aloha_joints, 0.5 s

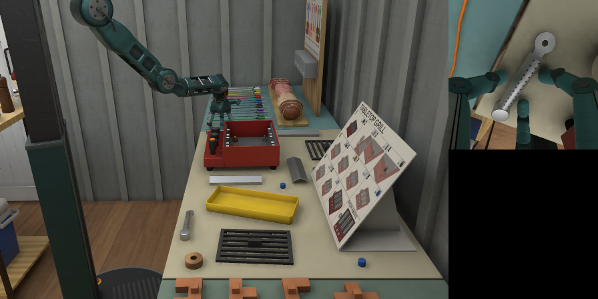R joints -20 35 50 34 -61 119, 560 228 16, 1 0 -100, -35 -94 0, 48, tips 0 -33 152, 28 16 152, -28 16 152. Torso joints 792. Base. Camera 53 -1349 627, 29 88 -39, 95 -32 -3
[-0.343, 0.609, 0.867, 0.596, -1.058, 2.085, 0.33, 0.000, -0.033, 0.152, 0.028, 0.016, 0.152, -0.028, 0.016, 0.152, 0.792, 0.000, 0.000, 0.000]

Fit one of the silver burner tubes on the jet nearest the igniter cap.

[-0.343, 0.609, 0.867, 0.596, -1.058, 2.085, 0.15, 0.000, -0.019, 0.150, 0.014, 0.008, 0.149, -0.014, 0.008, 0.149, 0.792, 0.000, 0.000, 0.000]
